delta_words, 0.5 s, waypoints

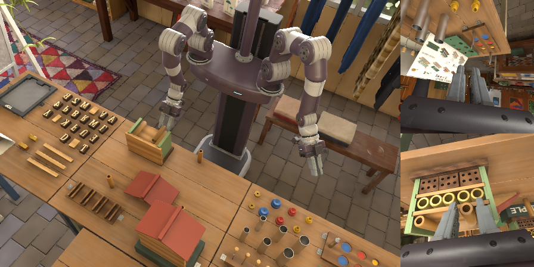R -101 1220 956, -28 80 -54, 89 0 -46, 33. L 539 1071 638, 27 65 -72, 94 -1 34, 14. Base. Camera 1352, 5 80 60, 100 -6 0

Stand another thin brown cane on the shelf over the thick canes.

R right 9 away 21 L right 0 tipaway 0 B500500500
